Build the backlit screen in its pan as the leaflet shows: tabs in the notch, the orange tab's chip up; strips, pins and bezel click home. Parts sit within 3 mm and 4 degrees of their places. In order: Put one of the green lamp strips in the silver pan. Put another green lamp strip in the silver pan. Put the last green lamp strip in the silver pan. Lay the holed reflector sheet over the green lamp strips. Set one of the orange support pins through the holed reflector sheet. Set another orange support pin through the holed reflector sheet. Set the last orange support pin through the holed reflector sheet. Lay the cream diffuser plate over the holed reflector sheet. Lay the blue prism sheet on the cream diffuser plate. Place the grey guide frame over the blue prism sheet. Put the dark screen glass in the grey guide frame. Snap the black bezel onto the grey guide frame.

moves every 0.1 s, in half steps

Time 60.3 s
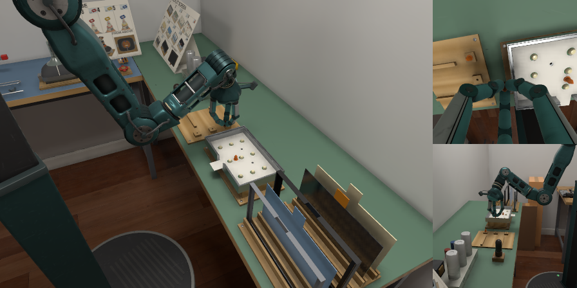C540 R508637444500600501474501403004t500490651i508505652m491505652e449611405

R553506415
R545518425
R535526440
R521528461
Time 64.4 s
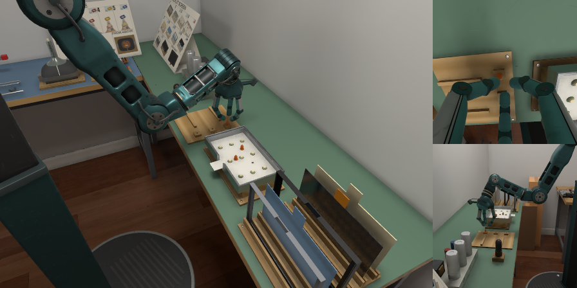C540 R509647467499600500480500402019t500482652i515509652m485509652e454608414

R495520526499498497500
hold
R500500500
hold
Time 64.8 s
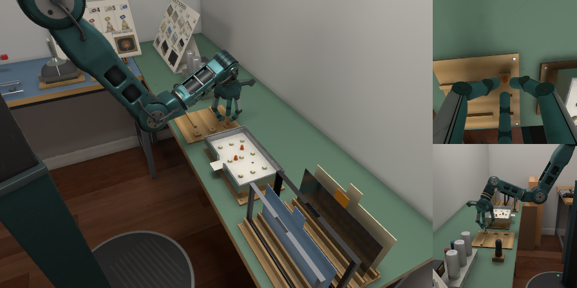C540 R509648469500600500481500402019t500482652i515509652m485509652e453608415

R500502500
R500510500
R501518498
R501522498
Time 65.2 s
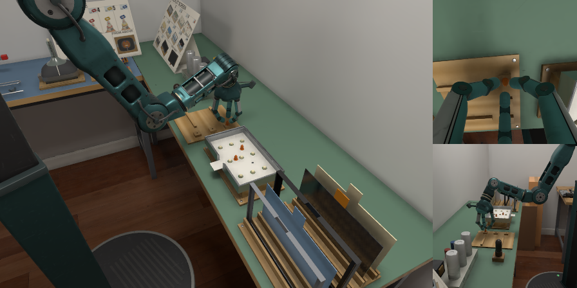C540 R509651469500600500481500402019t500482652i515509652m485509652e453608415

R501522498t500502500i498499500m502499500
R498516499500502500500t500504500i496498500m504498500
R498508499
R500504500500502500500t500504500i496498500m504498500
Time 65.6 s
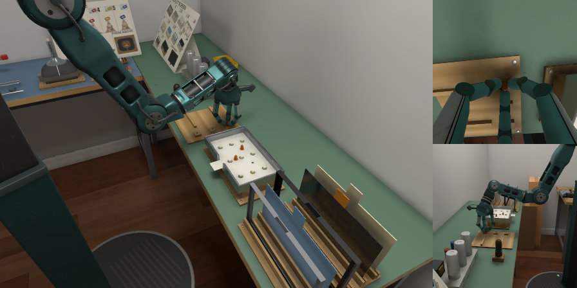C540 R509654468500600500480500402012t500485652i512507652m488507652e452609414

R500502500500504500500t500504500i496498500m504498500
R500498500t500504500i496498500m504498500
R500494500500502500500t500504500i496498500m504497500
R502486494t500503499i494497497m506497497
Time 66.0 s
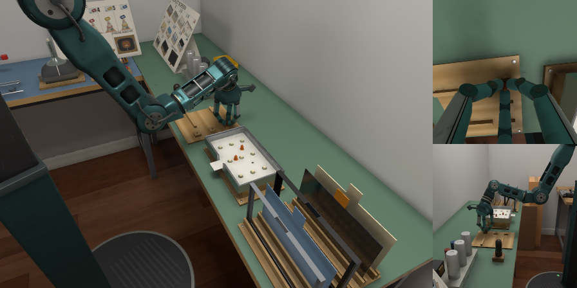C540 R509653468500600500478500402007t500488653i510506653m490506654e452609414

R505476487500502500500t500511493i484491489m516491489
R509458469t500518488i476486481m524486481
R514446452502502501500t500520487i475486480m525486480
R519442430t500519489i476486481
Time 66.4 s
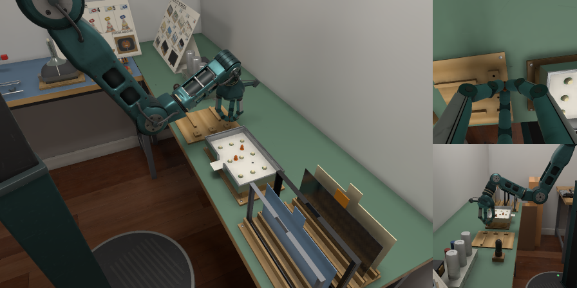C540 R511644461500600501477501403004t500490651i509505652m491505652e453609413

R525448415499502502500t500518489m524486481
R528460406499502502500
R531474400500502500500
R529490398498504499500
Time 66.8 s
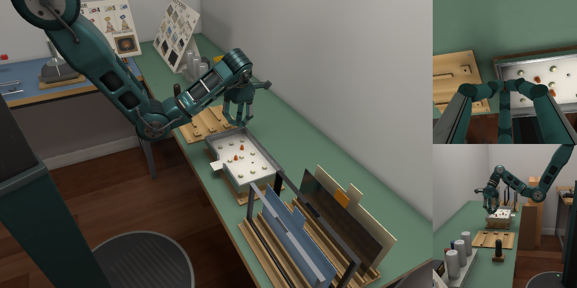C540 R518636440500600502475502403004t500490651i509505652m491505652e457609406

R530502396
R530510396
R529516398498502499500
R527522410
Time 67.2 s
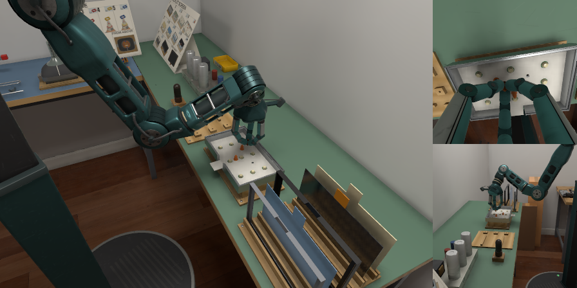C540 R524639419500600501473501404004t500490651i509505652m491505652e459608398

R522524425498502499500
R514524452
R507520475
R503512491
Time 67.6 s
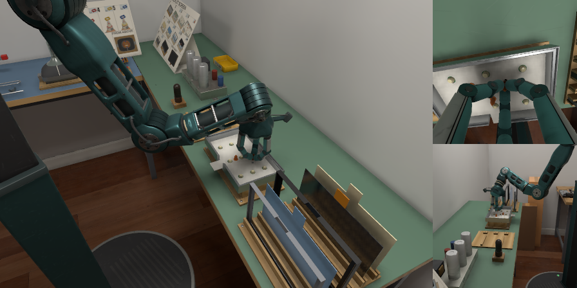C540 R527643409500600501473501404004t500490651i509505652m491505652e459608394

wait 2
R500500500
hold
R498502499
R498504499
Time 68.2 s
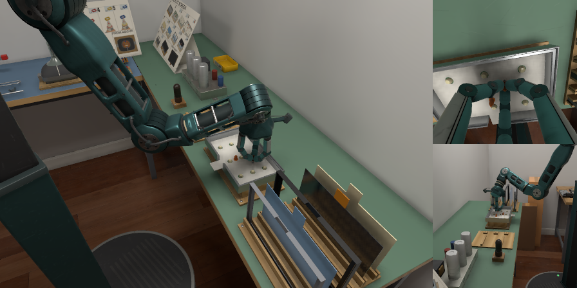C540 R526644409501600500473500404004t500490651i509505652m491505652e459608394

R498506499
R498508499
R498512499
R500514500
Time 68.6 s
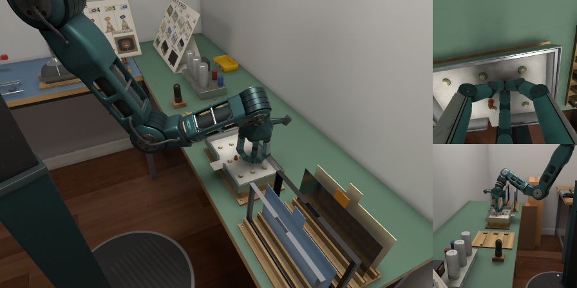C540 R526645409501600500473500404003t500490651i508505651m491505652e459609394

R500516500
R498522499499502502500
R498524499
R498526499
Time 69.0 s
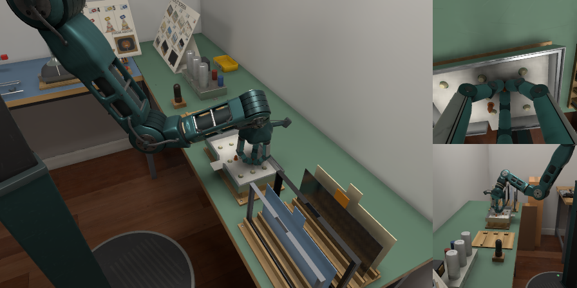C540 R527647409501600500472501404003t500490651i508505651m491505651e458609394

R498520499
hold
hold
R498514499
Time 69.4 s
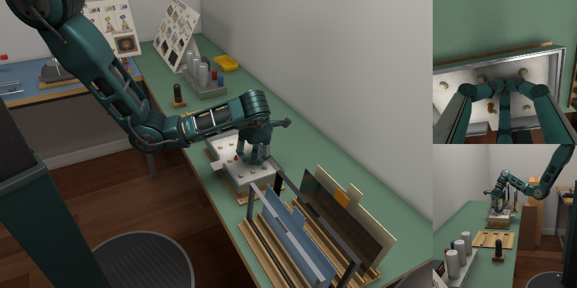C540 R527647409501600500472501404003t500490651i508505651m491505651e458609394

R498510499t500514493i482489488m519489488
R498508499t500505498i493496497m507496497
R498504499t500499500i501500500m499500500
R498504499t500499500
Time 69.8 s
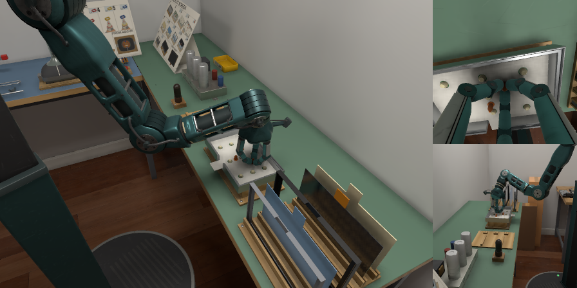C540 R526647409500600500472500404007t500488652i510506652m490506652e458609394

R498502499t500499499i501501499m499501499
R498496499t500498499i501501499m498501499
R498488499t500497500i502501500m497501500
R501472498t500498500i502501500
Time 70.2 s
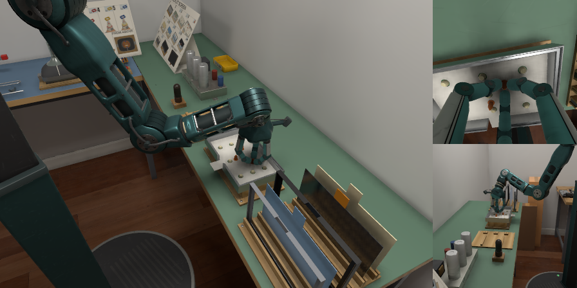C540 R526646409500600500472500404011t500485651i511507651m488507651e458609394

R507458494500502500500t500501500i501500500m500500501
R520450486502508501500t500501501i501501501m500500501
R537446475503512503500t500500501i501501501m499500501
R553446460504520506500t500498501
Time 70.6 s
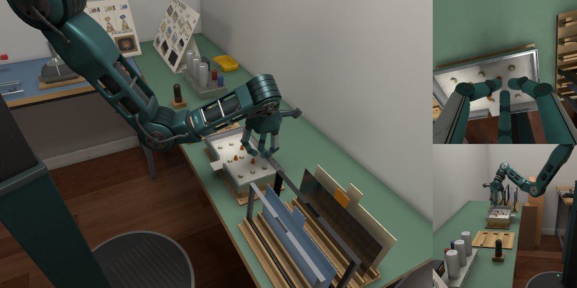C540 R532635405499600502466501406013t500485652i513507652m487507652e465606392

R566448450504526506500
R571450441502530505500i501501500
R572452437502532505500
R568454431500532504500
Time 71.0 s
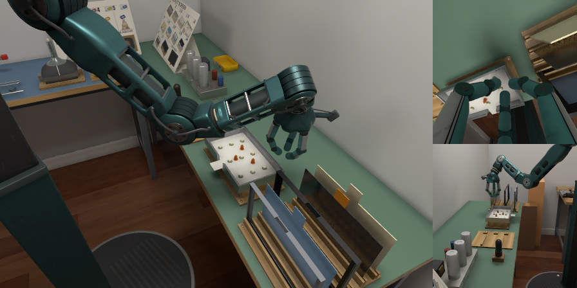C540 R546624393495600505446501416015t500484652i514508652m487508652e479595386

R563454427499534502500
R559458422497536501500
R557464416496536499500
R554470413494536498500
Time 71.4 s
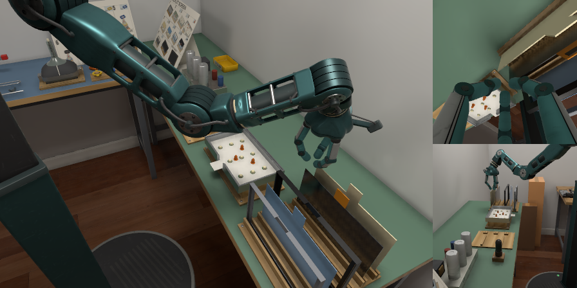C540 R559616376495600505426499433015t500484652i514508652m487508652e489583378

R552476413495536496500
R551482414493534495500
R551490421494532493500
R543496437494526493500
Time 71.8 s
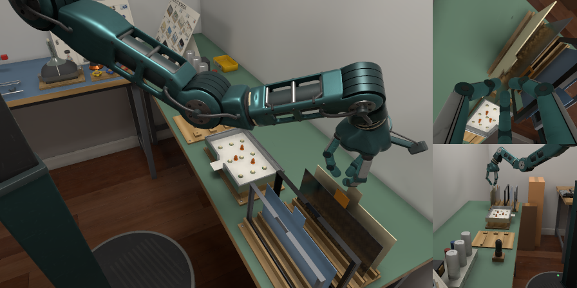C540 R570613358498600502412499453015t500484652i514508652m487508652e494572371

R533500452495520496500
R518500475497512497500
hold
hold
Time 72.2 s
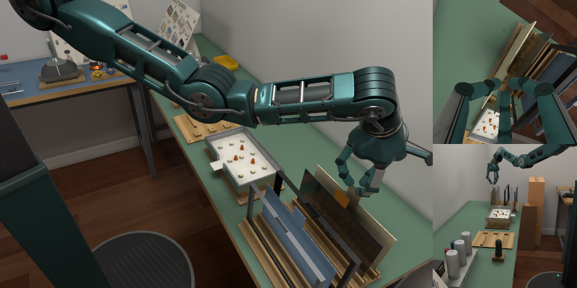C540 R573613353500600500408500460015t500484652i514508652m487508652e496567368

hold
hold
R501508503
R503518503500498500500
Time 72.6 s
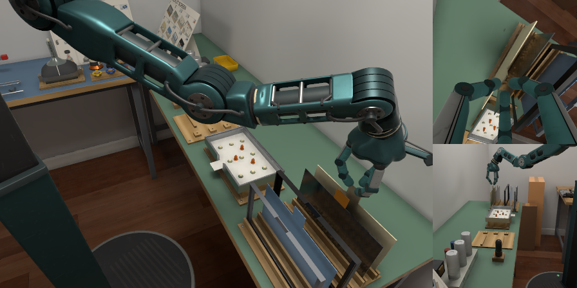C540 R573614353500600500408500460015t500484652i514508652m487508652e496567368

R501524503
R501522503t500502500i499499500m502499500
R499518502t500505500i497498500m504498500
R502510501
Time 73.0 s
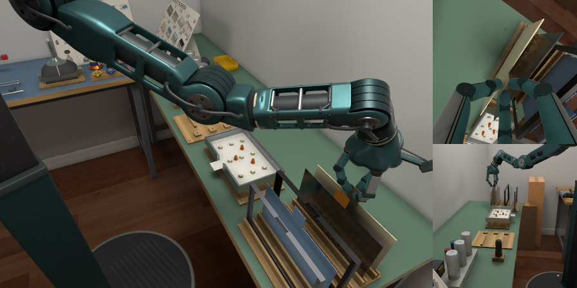C540 R574618354500600500409500459010t500487652i513507652m489506652e496568369

Rt500505500i496498500m504498500
Rt500505500i496498500m504498500
Rt500499500m501500500
Rt500499500i496498500
R500498500i495497500
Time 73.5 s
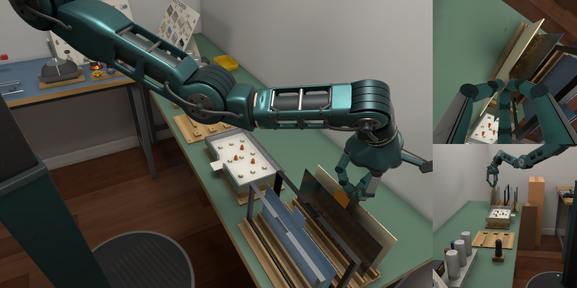C540 R574618354500600500409500459006t500488653i509505653m491505653e496568369

R500496500
R499488502t500504498i496497497m505497498
R497480503501500498500t500513494i486492490m515492491
R488470510503498492500t500520488i478487482m523487483
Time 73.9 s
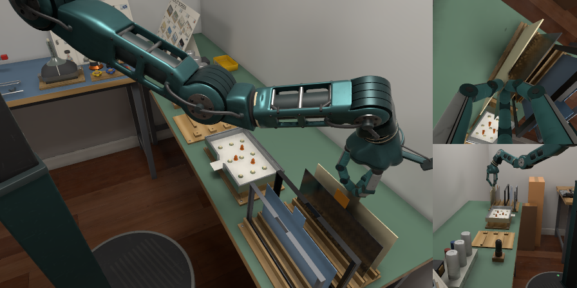C540 R574616354500600500409501459001t500489652i506504652m493504652e496568369

R476462519505496487500t500521487i476486480m524486481
R459458530508494479500t500521487
R447460540510494474500t500520488i476486481
R438466547513492471500
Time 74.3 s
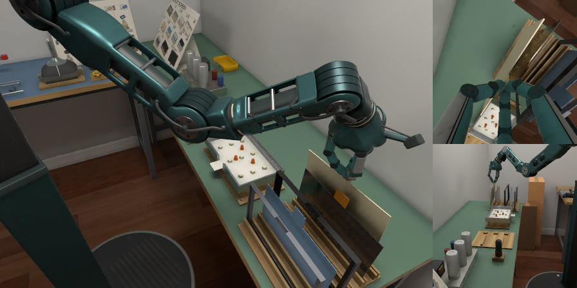C540 R566608360515599505411516456000t500490652i505503651m494503651e487583370

R436472553516492470500
R433480554516492468500
R432490556519490466500
R432500556519490466500
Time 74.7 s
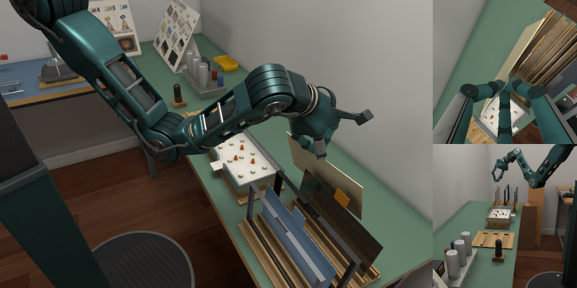C540 R553603372537591518421541454000t500490652i505503651m494503651e470599374

R434506557519490466500
R434514557520492469500
R432520556520492469500
R434526552521494467500
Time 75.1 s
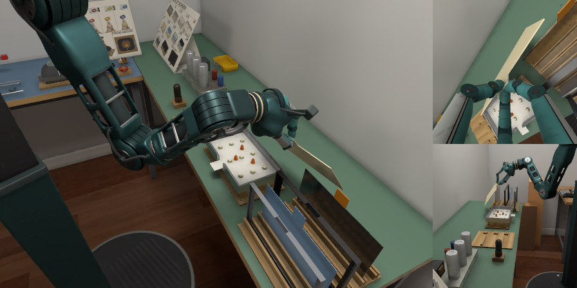C540 R539606384556577532437564457000t500490652i505503651m494503651e448611382

R434532550521494467500
R434538546523496468500
R433544543523498468500
R432552539521500467500
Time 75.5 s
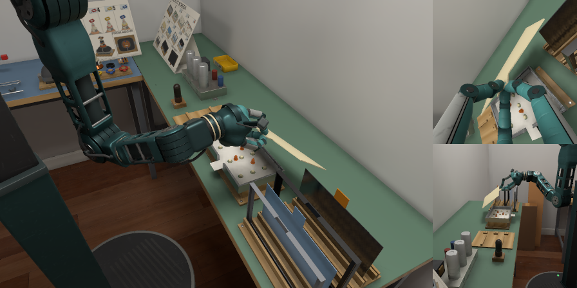C540 R525613394571555544455583467000t500490652i505503651m494503651e423616395

R434556533521502467500
R435558527521504467500
R436560523520506469500
R439564520520508469500
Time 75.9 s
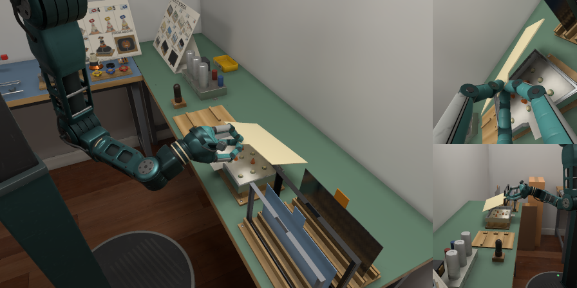C540 R511624400582531548475595482000t500490652i505503651m494503651e406613407

R442566517521510467500
R445566516518510468500
R450564514517510470500
R462556511515508476500
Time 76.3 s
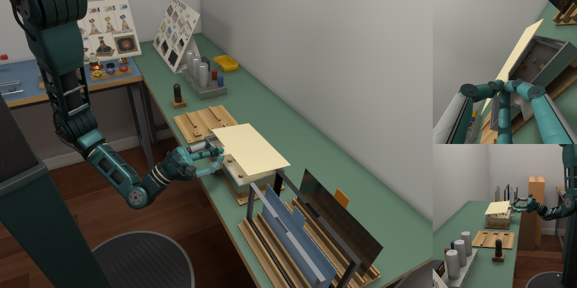C540 R499638404590504544497600497000t500490652i505503651m494503651e405613408

R472544511511506483500
R487524506504504489500
R497508503501500496500
hold
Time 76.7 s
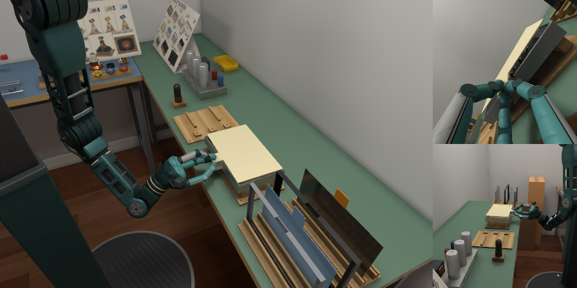C540 R496644405591494541506600503000t500490652i505503651m494503651e408614404

hold
R500502500500498500500
R501506498503496499500
R501510498503496499500
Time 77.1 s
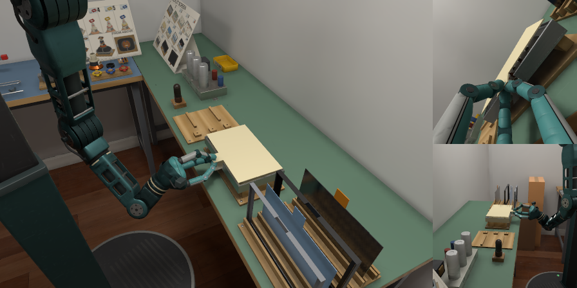C540 R496644405591494542505600503000t500490652i505503651m494503651e409614404

R501512498
R501510498500498500500
R500508500
hold
